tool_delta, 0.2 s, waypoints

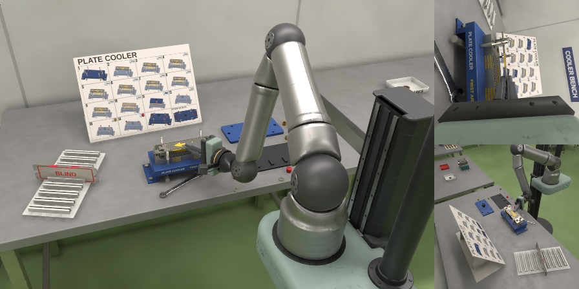R -74 761 1080, -73 13 67, -4 -99 14, 2. Camera 856, 1 57 82, 100 -2 0

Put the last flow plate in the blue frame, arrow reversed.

R500495501510500505498
